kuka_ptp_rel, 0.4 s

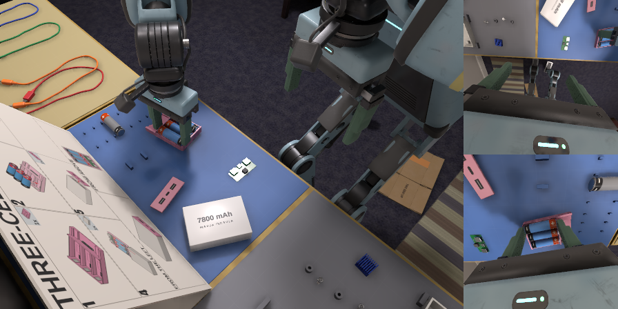R joints 133 28 -109 94 -81 75 42, 539 -128 31, 1 0 -100, 37 -93 1, 64. L joints 149 33 -88 111 117 -97 80, 416 114 241, 0 0 -100, 0 -100 0, 110. Torso joints 332. Camera 731 326 595, -37 -48 -80, -82 57 4

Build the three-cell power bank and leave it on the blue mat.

R: PTP_REL {A1 -0.90, A2 -0.06, A3 -0.27, A4 -0.35, A5 -0.69, A6 -0.61, A7 -0.12}
R: GRIP(53.9)
L: PTP_REL {A1 -0.06, A2 -0.07, A3 -0.04, A4 -0.23, A5 -0.05, A6 -0.04, A7 -0.17}
